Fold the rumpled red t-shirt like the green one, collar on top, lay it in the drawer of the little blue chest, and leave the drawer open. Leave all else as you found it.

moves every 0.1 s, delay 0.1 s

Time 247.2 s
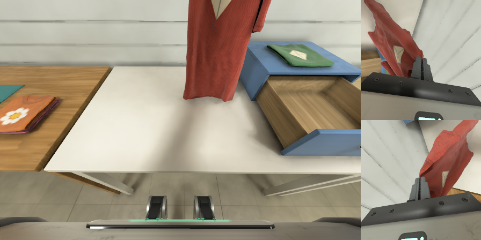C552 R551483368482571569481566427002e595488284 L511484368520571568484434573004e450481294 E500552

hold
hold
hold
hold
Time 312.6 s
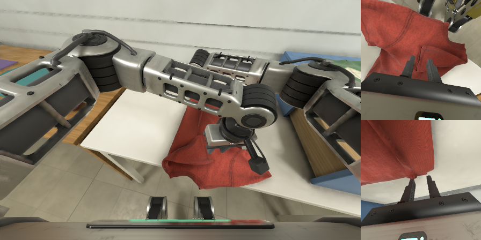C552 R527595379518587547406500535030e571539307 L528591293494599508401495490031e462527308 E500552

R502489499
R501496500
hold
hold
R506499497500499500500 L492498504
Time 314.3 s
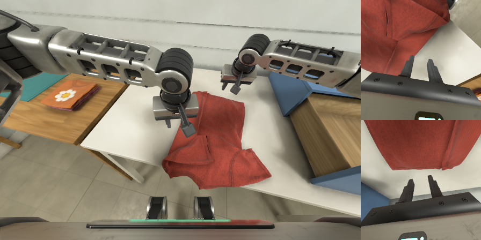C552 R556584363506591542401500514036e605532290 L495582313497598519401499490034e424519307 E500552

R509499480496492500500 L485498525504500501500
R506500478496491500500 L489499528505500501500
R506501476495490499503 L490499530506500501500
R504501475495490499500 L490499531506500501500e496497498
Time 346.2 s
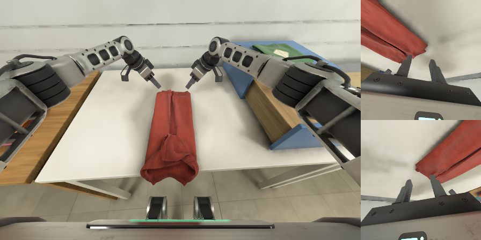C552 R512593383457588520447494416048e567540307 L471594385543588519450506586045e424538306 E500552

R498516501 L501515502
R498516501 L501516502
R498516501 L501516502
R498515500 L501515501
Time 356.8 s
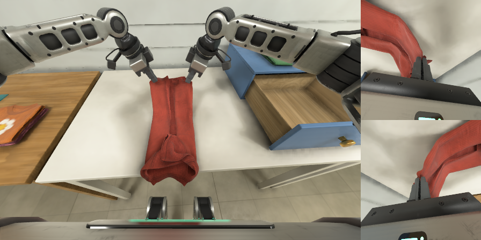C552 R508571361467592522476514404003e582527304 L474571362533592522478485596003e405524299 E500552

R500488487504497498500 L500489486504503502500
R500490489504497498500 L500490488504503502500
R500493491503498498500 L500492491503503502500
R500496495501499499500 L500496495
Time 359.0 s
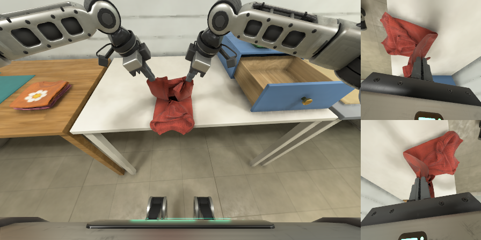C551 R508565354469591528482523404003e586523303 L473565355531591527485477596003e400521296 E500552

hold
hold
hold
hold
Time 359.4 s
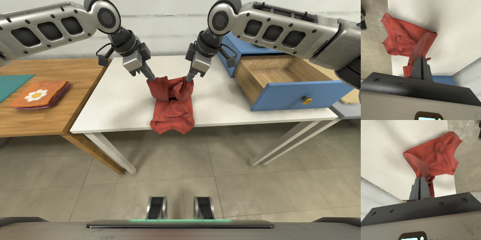C552 R508565354470591528482523404003e586523302 L473565355531591526485478596003e400521295 E500552

hold
hold
hold
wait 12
R499503496502500500500 L499503495502500500500
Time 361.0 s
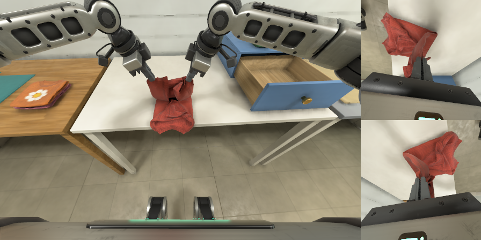C552 R508565354469591528482523404003e586523302 L473565355531591526485478596003e400521295 E500552

R498507491504499499500 L498507490504501501500
R497511487505499499500 L497511486505501501500
R497512485506499499500 L497513485506501501500
R497513484506499499500 L496513484507501501500
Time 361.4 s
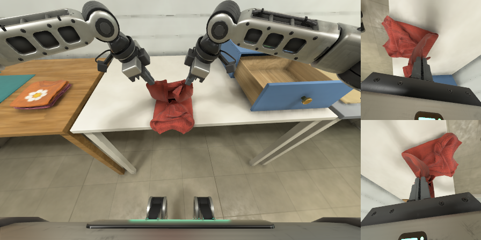C552 R507568350470590532483528405002e588524301 L473568351531590531486473595003e397522293 E500552

R496514484506498499500 L496514483506501501500
R497515485506499499500 L497515483505501501500
R498516486505499499500 L498516485505501501500
R498517487505499499500 L498517485505501501500
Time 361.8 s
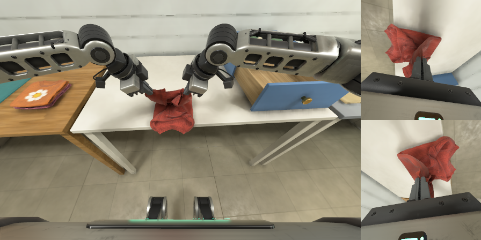C552 R506574344471587540485537408002e590527300 L471574344530587539487464592003e391525288 E500552

R498517487505499499500 L498517485505501500500
R499517486505499499500 L499517486505501500500
R499517487505500499500 L499516487505500501500
R500516490504500499500 L501516488505500501500
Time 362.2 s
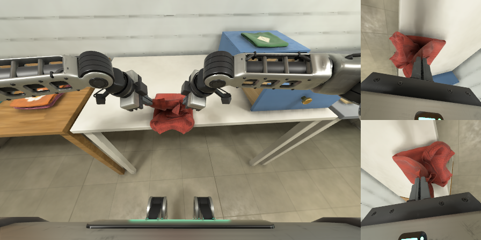C552 R505581338471584546487544411002e591531300 L471582338530584545489457589003e388529285 E500552

R502516492504499500500 L502516490505501501500
R503516493505499500500e504507497 L502516492505501501500
R503515493505499499500 L503515492504501500500
R503515493504499499500 L503515492504501500500
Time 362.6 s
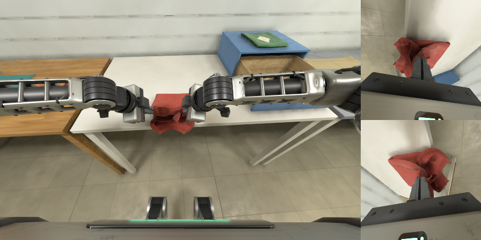C552 R505589334472581551488550414002e592535299 L471589333529581551490450586003e387534283 E500552

R503515494504499499500 L502515494505501501500
R503514495504500500500 L503514495505501501500e502508501
R502514496504500500500 L502514496504500500500
R502514497504500499500 L502513497504499500500
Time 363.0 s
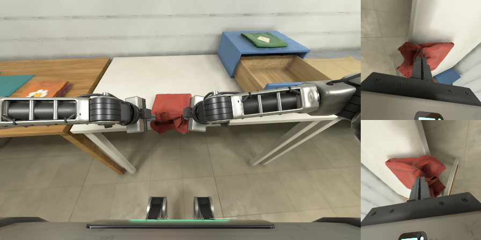C552 R506595331472578556489556418002e593540298 L472595330529578556492444582003e387538283 E500552

R502513497505500499500 L502514497504499501500
R502512497504500500500 L502512498504500501500
R502509498503501500500 L502509498503500500500
R500505499
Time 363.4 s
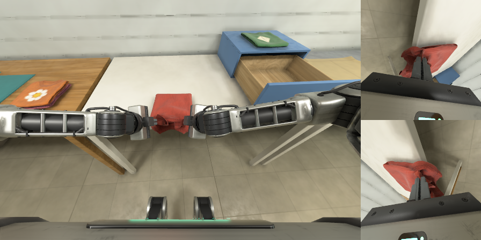C552 R507601330472574561490561421002e593545296 L473601329529574561491439579003e389543283 E500552

hold
hold
hold
hold
L499501501
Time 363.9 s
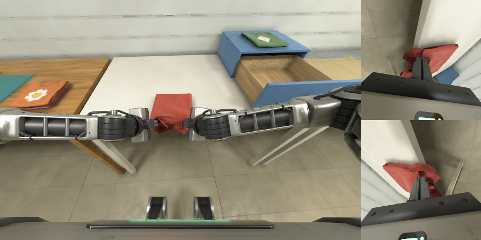C552 R507602330473574562489562422002e593546296 L473602329529574561491438578003e389544283 E500552

R501500501
hold
R500500501 L500500501
hold
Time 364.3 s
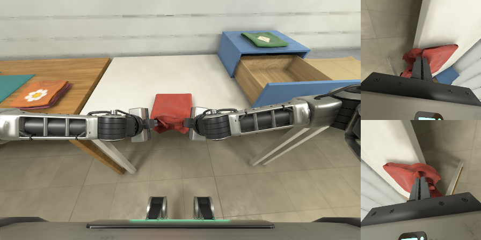C552 R508602330473574562489562422002e593546296 L473602329529574561491438578003e389544283 E500552

hold
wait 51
L500501500
R500501500e499497500 Le501498500
Re499495500 Le501496500
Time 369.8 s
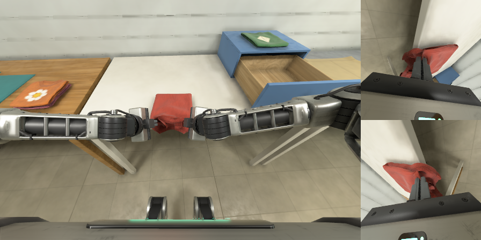C552 R508602330473574562489562422002e593546296 L473602329529574561491438578003e389544283 E500552

R500501500e499494499 Le502494500
Re499494498 Le502494500
Re498493498 Le503492499
Re498492497 Le503492499
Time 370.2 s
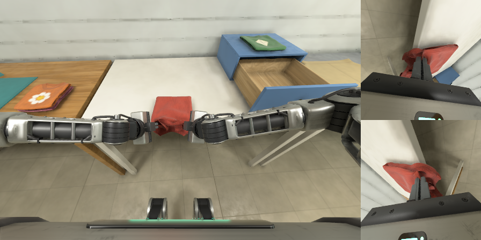C552 R507607330473574562489562422002e592549296 L473607329529574561491438578003e389547283 E500552

Re498491497 Le503491499
Re497491497 Le504490499
Re497491497 Le504490499
Re497491497 Le504491499
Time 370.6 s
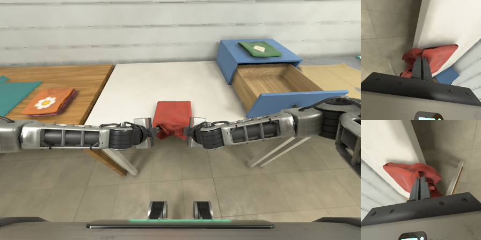C552 R507616330473574562489562422002e591554295 L473616329529574561491438578003e391552282 E500552

R500500500e498492498 Le503492499
Re498493498 Le503493500
Re499495498 Le502494500
R500499500 L500499500
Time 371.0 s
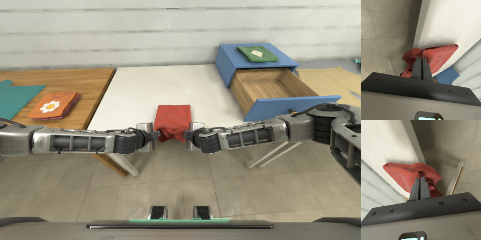C552 R508623330473574562489562422002e590557294 L473623329529574561491438578003e392555282 E500552

hold
L500499500
hold
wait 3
R500500500500500500506 L500500500500500500510
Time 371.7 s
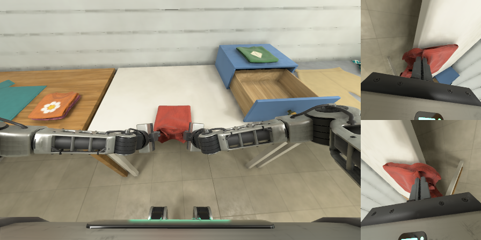C552 R507624330473574562489562422002e590557293 L473624329529574561491438578003e393555282 E500552

R500499499500500500512 L500499499501500500512
R500499498501500500500 L500499498
R500499498501500500508 L500499498501500500507
R500499498 L500499498
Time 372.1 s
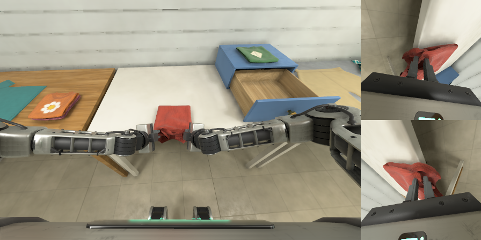C552 R507623330473573563489562423014e590558293 L473624329529573562491438578015e392555282 E500552

R500499498501500500500 L500499497
R501498495502499499500 L499499495502500501500
R501499491503498498504 L499499493504501502504
R501499489504498497500 L499499490504502503500
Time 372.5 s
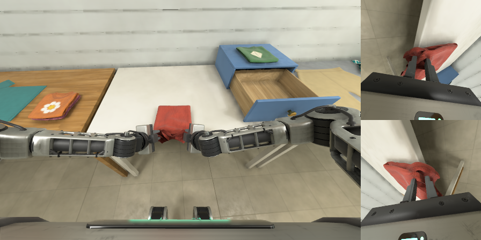C552 R508623328473572564490564423022e590558293 L473623327528572563491436577022e392556281 E500552

R501499487505498497500 L499499489504502503500
R501499487505498497500 L499499488505502503500
R501499487505498497504 L499499488505502503504
R501499487505498497500 L499499489505502503500
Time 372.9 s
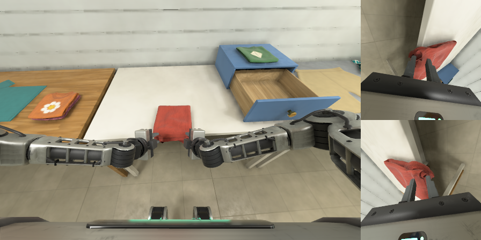C552 R508623323474569568495569428026e590560292 L473623323527569567497431572026e391557279 E500552

R500499487504498497504e497502499 L499499490504502502505
R501499490504499498500 L499499491504501501500
R502500492504500500505 L498500492504500501504
R502500492503500500500 L498500492503500500500
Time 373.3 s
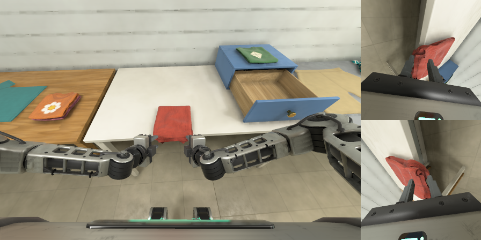C552 R509623318475565572500574433034e589563291 L472623318527565571501426567035e391560276 E500552

R503500493503500500504 L498499493503500500505
R503500493503500500500 L497500493503500500500
R503500494503500500504 L497501494503500500504
R502500495502500500500 L498500495503500500500
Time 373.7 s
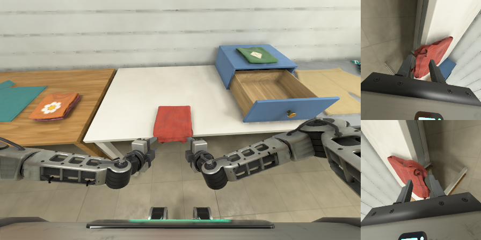C552 R510623315475562575500577436044e590565289 L471623315527562574501423564044e390561274 E500552

R502500496502500500500 L499500496
hold
L500500499
L500500500
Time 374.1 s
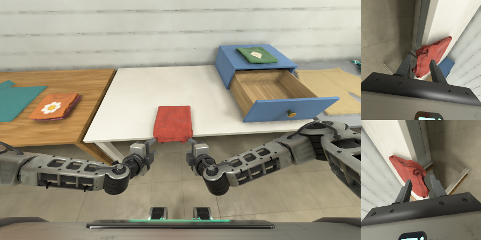C552 R510623313475560576500579438048e590566288 L470623313527560576501421562048e389562272 E500552

hold
R500500501500500500510 L500500501501500500509
R500500503501500500500 L500500503502500500500
R500500506503501500517 L500500506502499500518
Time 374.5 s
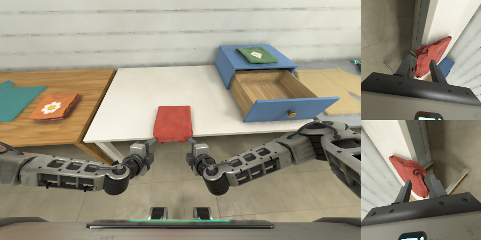C552 R510623313475559576500579438058e590566288 L470623313527559576501421561057e389562272 E500552

R500500509504501499500 L500500508503499501500
R500500512504501499509 L500500510504499501509
R500500513504501499500 L500500511505499501500
R500500513505501499509 L500500512505499501509
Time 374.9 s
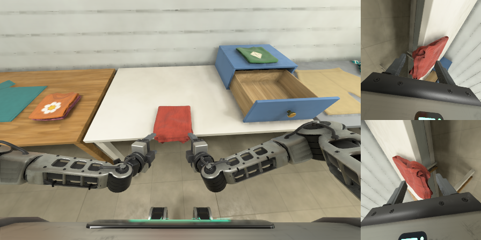C552 R511623317477555580500582443075e589566288 L470623317525555580501418557075e391563273 E500552

R500500513505500499500e496498504 L500500511504499500500e505501505
R500501512504501500500 L500500511504499500500
R500502511503501500500 L500502511503499501500
R500504510502501500504 L500504510502499501504
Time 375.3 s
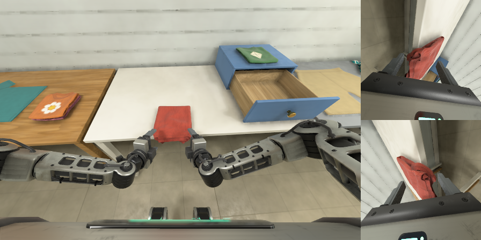C552 R511623323478550584500586449084e587566289 L470623322523550583501414551084e392564274 E500552

R500506510502500500500 L501506510502499500500
R501508510502500499500 L501507510502500500500
R501509510502501499500 L500508509502500500500
R500508509502501500504 L500509509502499500504
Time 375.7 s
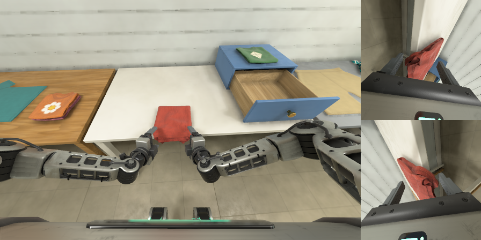C552 R511626327479548585500587451088e586567289 L471626327522548585501413549088e394566276 E500552

R500509508 L500510508
R500510507 L500510507501500500500
R500511505 L500511505
R500513503 L500513503
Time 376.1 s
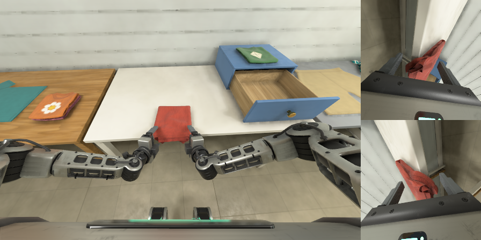C552 R511630331480546586500588453092e585569289 L471630330522546586500412547092e397568276 E500552

R500514502e494504500 L500514503
R500514502e493504500 L500515502
R500513503e494505499 L500513502
R501511502 L500510501
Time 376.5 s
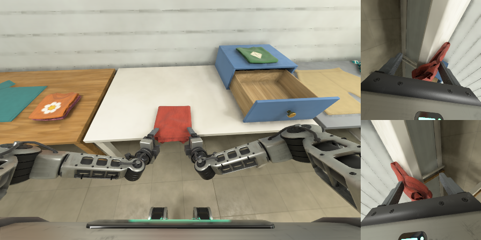C552 R511636332480546586500588453092e582571289 L471637331522546586500412547092e399571276 E500552

L500506501
R500502499
hold
hold
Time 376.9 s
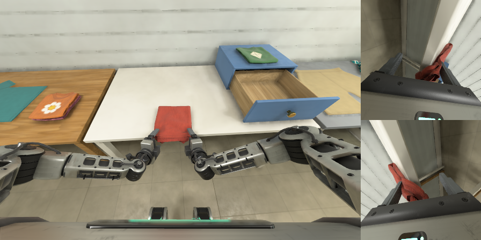C552 R511638332480546586500588453092e581572288 L471638332522546586500412547092e400572276 E500552

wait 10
R500500499 L500501498
R500500498500499500500 L500501496500499500500
R500501496 L501501494500498500500e502501502
R500501495500498500500 L501500493
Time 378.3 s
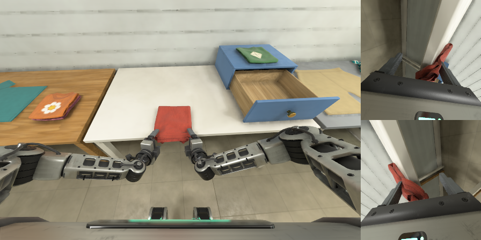C552 R511638332479546586500588453092e582572288 L471638331521545587500411546092e400572275 E500552

R500501494 L501500492499498501500
R500500494500498500500 L500501491
R501500494 L501501492500499500500
R501500495500499500500 L500501493500498500500
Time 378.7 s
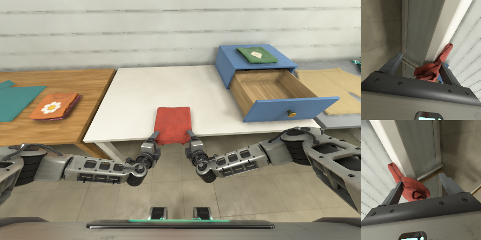C552 R511638329477546586501588453092e583572287 L471638328519546587499412547092e401573276 E500552

R500501496500499500500 L500500494
R500501497500499500500 L500500495500499500500
R500500498500499500500
hold
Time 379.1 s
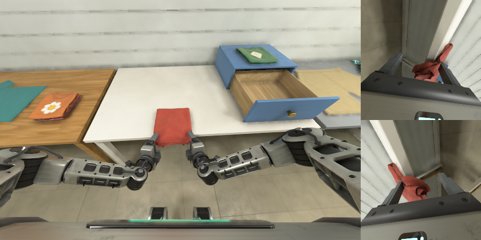C552 R511638328476546585502588453092e584572287 L471638325517546587498412547092e401574274 E500552

hold
hold
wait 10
R500498501500500500492 L500498501500500500492
R500495502500500500483 L500496502500500500483
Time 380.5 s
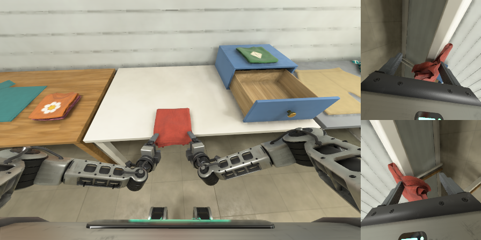C552 R511638327475546585502588453092e584572287 L471638325517546587498411547092e401574274 E500552

R500494502 L500495502
R500495502499500499492 L500496502499500500492
R500495503 L500495502
R500496502500500500491 L500496502499500500491
